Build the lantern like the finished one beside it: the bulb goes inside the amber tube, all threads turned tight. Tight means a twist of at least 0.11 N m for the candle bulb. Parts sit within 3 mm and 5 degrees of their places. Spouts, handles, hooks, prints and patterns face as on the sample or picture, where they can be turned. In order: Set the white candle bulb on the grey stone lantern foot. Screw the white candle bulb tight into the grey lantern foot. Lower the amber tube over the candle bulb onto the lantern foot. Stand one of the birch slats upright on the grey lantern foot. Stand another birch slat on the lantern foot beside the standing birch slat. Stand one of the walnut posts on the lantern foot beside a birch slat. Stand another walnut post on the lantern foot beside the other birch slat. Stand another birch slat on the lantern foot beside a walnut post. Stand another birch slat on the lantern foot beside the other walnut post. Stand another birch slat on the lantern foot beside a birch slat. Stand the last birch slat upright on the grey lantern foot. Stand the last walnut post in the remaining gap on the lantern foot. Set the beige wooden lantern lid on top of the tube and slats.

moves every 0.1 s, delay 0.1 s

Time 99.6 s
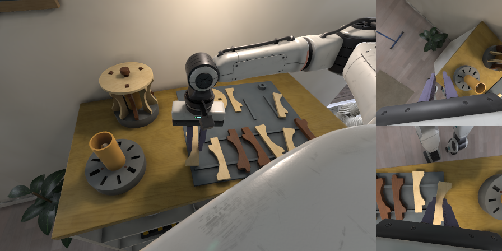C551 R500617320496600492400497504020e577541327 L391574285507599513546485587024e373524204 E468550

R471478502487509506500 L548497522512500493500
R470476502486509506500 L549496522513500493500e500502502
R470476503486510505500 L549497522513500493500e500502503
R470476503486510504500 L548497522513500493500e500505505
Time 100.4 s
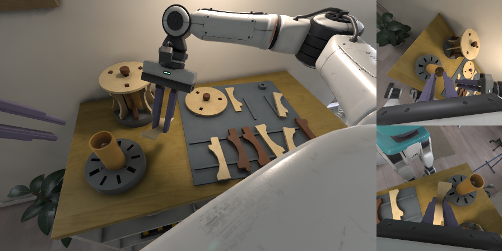C551 R473596323476585454407493535020e561540331 L434571304526583549539445573024e374527211 E468550

R471476503485508502500 L544496520512500493500
R475478503486507502500 L538496517510500495500
R479482502488506501500 L529497513508500496500
R485488502492504501500 L517498507505500497500e503500507
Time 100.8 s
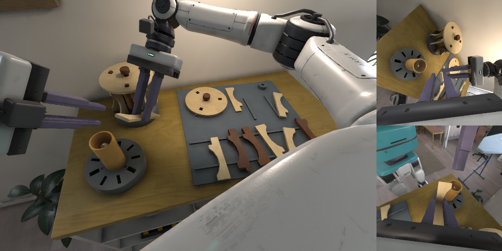C551 R462586324468573440411499546020e551542331 L451570312532573561534431564024e376530218 E468550

R491493501496502501500 L507499503
R496497500 L503500501501500499500
hold
hold
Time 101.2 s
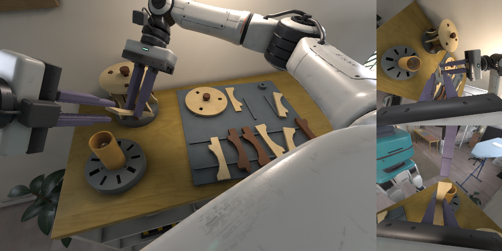C551 R460584324466570438412500547020e549542332 L453569313533571563533429563024e376529219 E468550

hold
hold
L500502502
L501504504500501501500
L503508508
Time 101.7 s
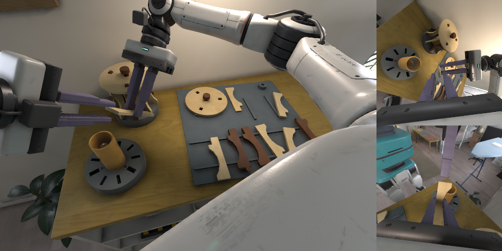C551 R460584324466571438412500547020e549542332 L453570313533571562534429562024e377530220 E468550

L505511511
L506512512
L505511510
L503509507
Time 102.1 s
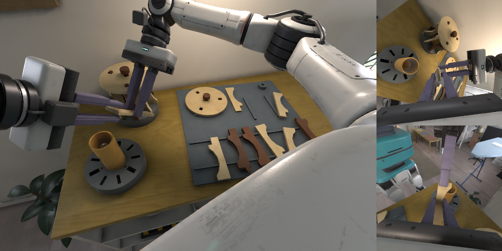C551 R460584324466571438412500547020e549542332 L455575318533571562534430562024e379532225 E468550

L502506505
hold
L501500501
L500500500500500500477
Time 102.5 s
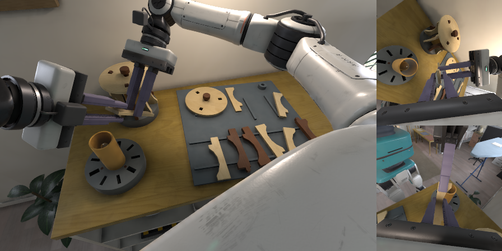C551 R460584324466571438412500547020e549542332 L456577320533571562534430562024e379533226 E468550

hold
hold
hold
hold
hold
